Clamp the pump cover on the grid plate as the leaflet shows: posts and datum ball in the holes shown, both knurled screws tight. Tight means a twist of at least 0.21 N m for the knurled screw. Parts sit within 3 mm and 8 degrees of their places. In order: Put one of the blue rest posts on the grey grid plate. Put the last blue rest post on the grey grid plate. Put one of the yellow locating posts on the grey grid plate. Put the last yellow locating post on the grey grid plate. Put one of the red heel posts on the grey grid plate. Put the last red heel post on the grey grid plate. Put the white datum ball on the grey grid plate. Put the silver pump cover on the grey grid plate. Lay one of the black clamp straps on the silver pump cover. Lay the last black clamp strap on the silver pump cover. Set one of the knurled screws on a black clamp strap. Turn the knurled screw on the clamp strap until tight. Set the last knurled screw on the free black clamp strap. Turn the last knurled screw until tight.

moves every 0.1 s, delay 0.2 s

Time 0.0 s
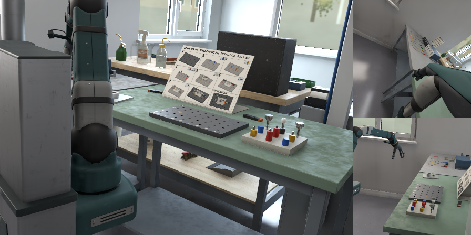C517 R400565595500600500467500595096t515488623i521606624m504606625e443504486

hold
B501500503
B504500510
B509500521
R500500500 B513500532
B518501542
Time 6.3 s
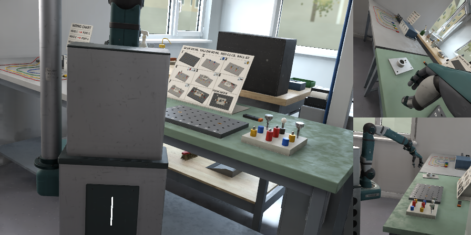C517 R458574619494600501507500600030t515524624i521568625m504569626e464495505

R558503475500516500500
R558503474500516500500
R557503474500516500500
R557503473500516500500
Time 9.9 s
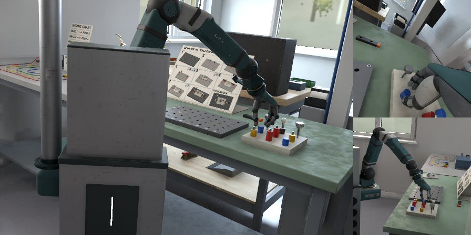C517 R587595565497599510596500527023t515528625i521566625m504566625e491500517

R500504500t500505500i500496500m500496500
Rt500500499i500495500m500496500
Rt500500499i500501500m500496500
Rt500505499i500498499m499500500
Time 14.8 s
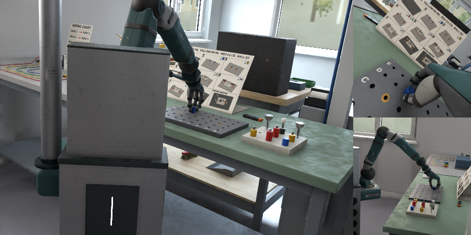C517 R526598621495600506559498581019t515530625i521564625m504564625e478499528

R512474485499503500500i500501500
R523476473499506500500
R531484462499509499500t500501500
R535493457499511499500
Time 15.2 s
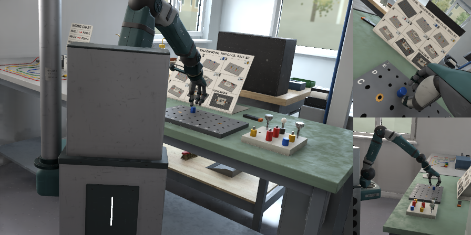C517 R529590618495600506561499579031t515524625i521570625m504569625e476498524

R537497455499512499500
R538498455499512499500
R539498454498511499500
R539499453498512499500
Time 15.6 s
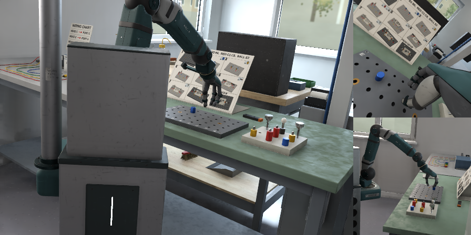C517 R545587600497600506574498568029t515525625i521569625m504569625e474496516

R539499452498512499500
R539498452498512499500
R539498453498512499500
R539498453498512500500
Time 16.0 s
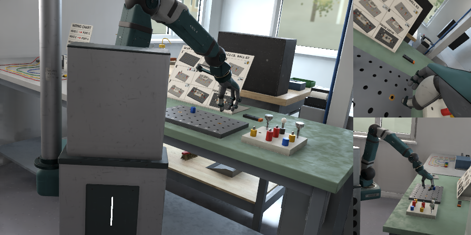C517 R560586582498600504584499555029t515525625i521569625m504569625e475496513

R539498452498512500500
R539498451498511499500
R539498452498511499500
R539498452499511499500
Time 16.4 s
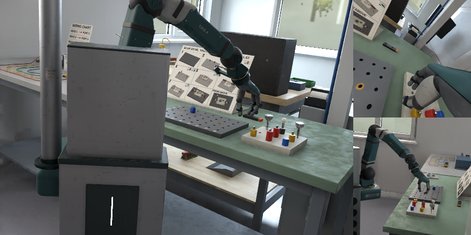C517 R574585567499600503591500542029t515525625i521569625m504569625e478496513

R539498452499511499500
R538499452498510500500
R536504454498509500500
R533509458498508499500
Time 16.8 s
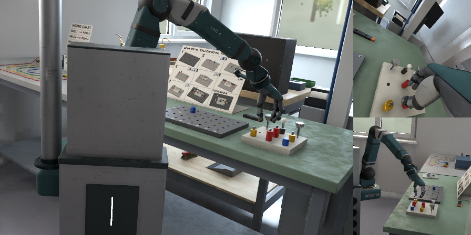C517 R589584549500600502596500528029t515525625i521569625m504569625e484498512

R523516470499505499500
R512520483
R504515493
hold
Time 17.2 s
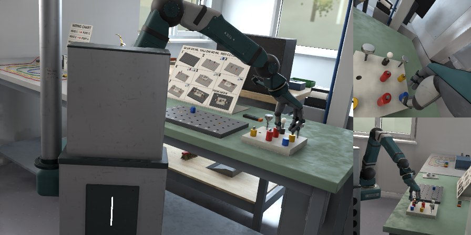C517 R601590536500600500598500519029t515525625i521569625m504569625e494501511

R500500499500500500500
R500500499
R500501499
R500505499
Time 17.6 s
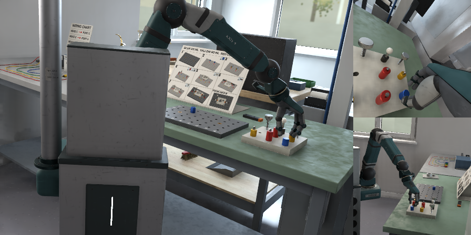C517 R601591535500600500598500519029t515525625i521569625m504569625e495501511

R500510499500501500500t500506500i500495500m500496500
R500512499
R500511499i500495500m500496500
R500507499t500505500i500495500m500496500
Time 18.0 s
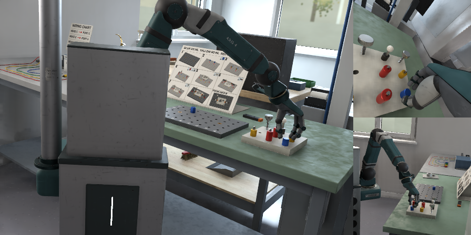C517 R601594535500600500598500518023t515528625i521565625m504566625e496502511

R500504500t500505500i500495500m500496500
Rt499500500i499500500m500496500
R500501500m500495500
R500501500500500500500t500505499i500496499m501500500
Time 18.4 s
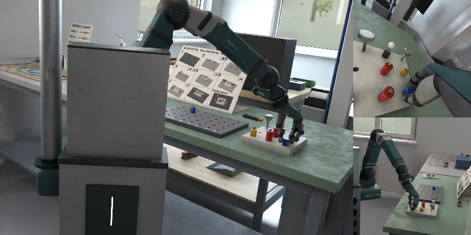C517 R601596534500600500598500518017t515531625i521562626m504562625e497502511

R500500500t501512497i500492498m500499499
R500497500t501515496i500490498m500499499
R500494500m500497499
R500488500i499491497
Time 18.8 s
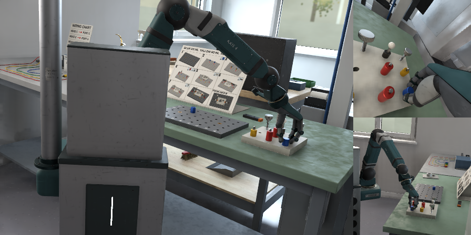C517 R601596534500600500598500518015t515532625i521562626m504562625e497502511

R499481501
R497471504500499500500t502513496i499490496m500496498
R493465510500498500500i499490497
R484467524500494500500
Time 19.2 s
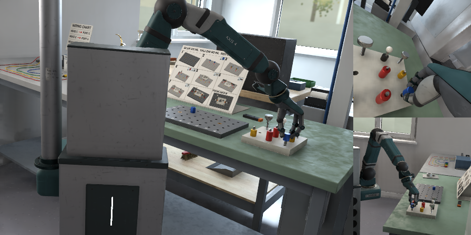C517 R601589535500600500598500519015t515532625i521562626m504562625e494501511

R474476537500491500500t502514496
R468489545500489500500
R467498548500489500500t502515495i499488496
R466503550500488501500t502517495
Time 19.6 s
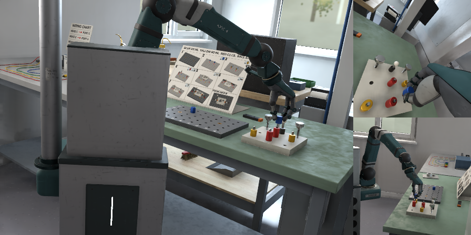C517 R591579547501600500596499529014t515532625i521562626m504561625e485498511

R465505551500488501500m501496498
R465505551500487501500t502516495
R465505551500487500500i500487496
R465505552501487500500
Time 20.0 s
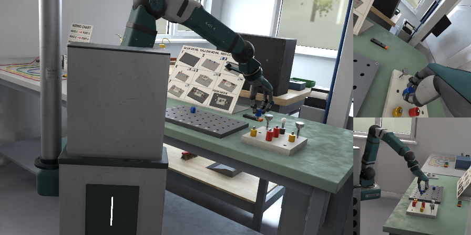C517 R579580563500600500590500543014t515533625i521562626m504562625e480497512

R464505552501487500500
R464505552500487501500
R464507552500487501500
R465513550501487500500
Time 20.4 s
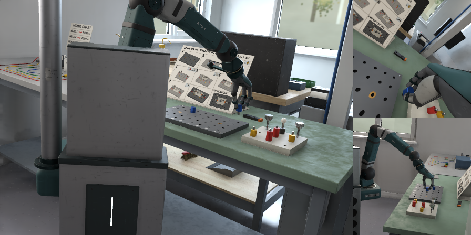C517 R563582585500600499579500561014t515533625i522562626m504562625e477497515

R468519545501489500500
R477523532501492500500
R487524518500496501500
R494516508
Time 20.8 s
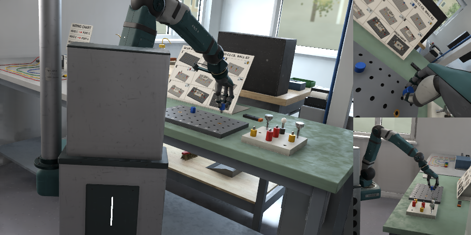C517 R552587600500600500570500572014t515533625i522562626m504562625e478497519

R497506504
hold
hold
hold
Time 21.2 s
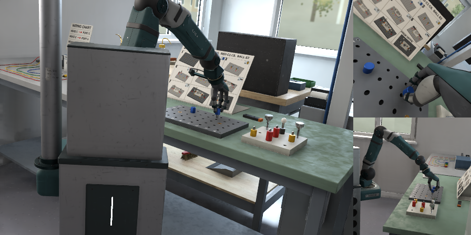C517 R550592603500600500568500573014t515533625i522562626m504562625e480498522

Rt503516495
R500501500501500500500
R500503499502501500500
R499505499502502500500
R499507499501501500500
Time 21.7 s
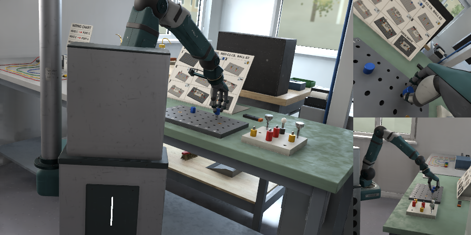C517 R550593603500600501569499573014t515533625i522562626m504562625e480498522

R500507500
R501506500
R500504500
hold
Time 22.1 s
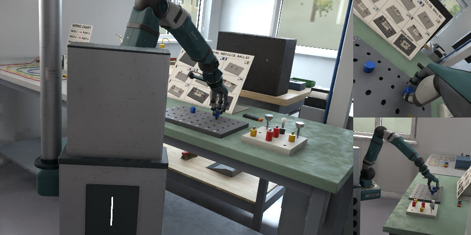C517 R550595603500600502569499572014t515533625i522562626m504562625e480499523

hold
hold
R500503500
R500506500
R500506500
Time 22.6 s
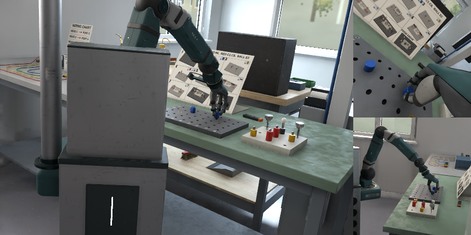C517 R550596603500600502569499572014t515533625i522562626m504562625e481499523

R500503500t502512496i499491497m500497499
Rt501504499i499497499m500499500
R500499500t500499500i500501500m500501500
Rt500497500i500503500m500503500
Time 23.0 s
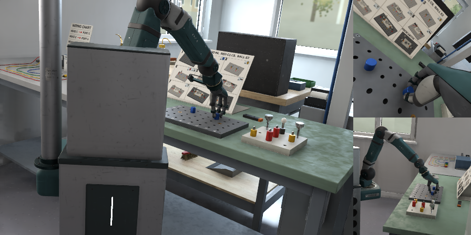C517 R550598603500600502569499572015t515532625i522562626m504562625e482499524

R500498499t500495500i500505500m500505500
R502491497500501500500t500490499i500510499m500512500
R504483492500502500500i499508499m500508500
R511478480500505500500t500495500i499504500m500504501
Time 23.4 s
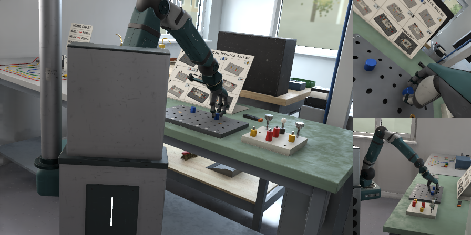C517 R550597602500600502570499572026t515527625i522567626m504567625e481499523

R517479467499507500500m500499500
R522483458499510500500i500499500m500499500
R524489454499511500500t500502500
R525494452499512500500t500506499i500496499m500498500
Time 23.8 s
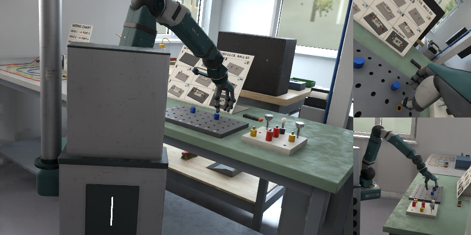C517 R555589594500600501575499566035t515522625i521572626m504571625e478497519

R526496451499512500500t500503500i500498500
R527498450499512500500t500506499i500497500
R526499450499512500500t500499500i500501500
R526502451499511500500t500499500i500500501
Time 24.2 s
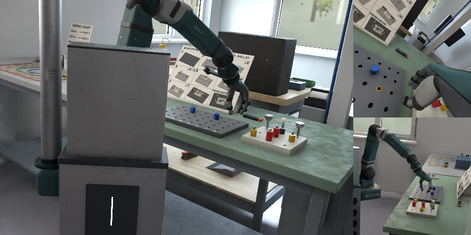C517 R566586573500600501586500551029t515526624i521569625m504570625e476496512

R524504454499511500500i500501500
R519507463499508500500
R513508474499505500500
R507506486499503499500
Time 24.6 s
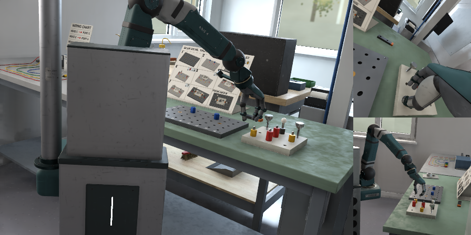C517 R575587558499600501592500539029t515525624i521569626m504569625e477496511

hold
hold
R500500499500500500500i500499500
R500502499
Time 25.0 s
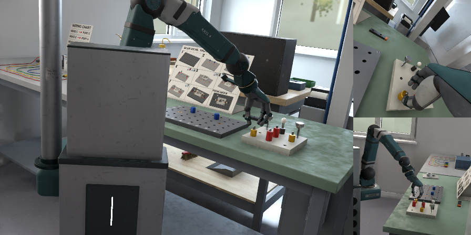C517 R578589553500600500593500536029t515525624i521569625m504569625e479497511

R500509499
R500516499t500504500i500496500m500495500
R501516500i500496500
R501512500t500504500i500496500m500495500
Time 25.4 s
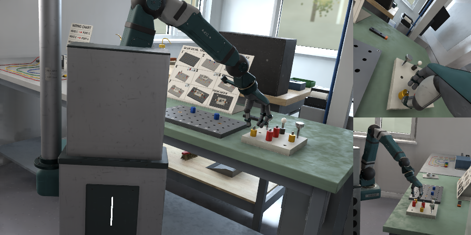C517 R578592553500600500593500536028t515526624i521568625m504569625e480497511

R500508500t500504500i500496500m500495500
Ri500496500m500495500
R500502500t500503500i500495500m500495500
Rt500499500i500499500m500499500
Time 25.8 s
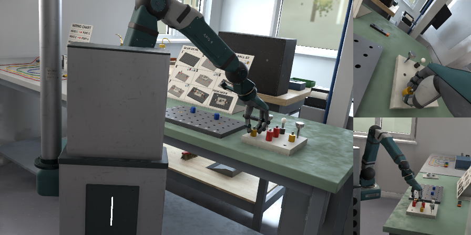C517 R578596553500600500593500536019t515530624i521564625m504563625e482497512

Rt500506498i500497499m500499499
R500500500t501512496i499494497m500498498
R500497500t501516495i499491497m500496498
R500493500
R500487500i500490497m500495498
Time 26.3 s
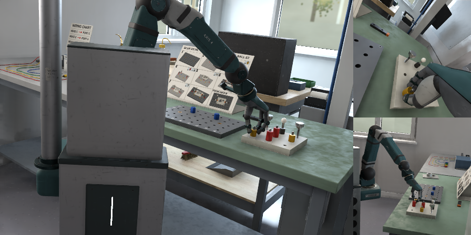C517 R578596553500600500593500536016t515531624i521562625m504561625e482497512

R498483502
R489480509500497500500
R478480519500494500500
R467485529500490500500
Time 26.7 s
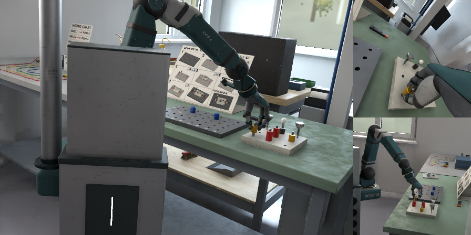C517 R577592553500600500593500536015t515532624i521562625m504561625e480497511

R460492536500488501500
R456497540500487501500
R454499541500486501500
R454500542500485500500
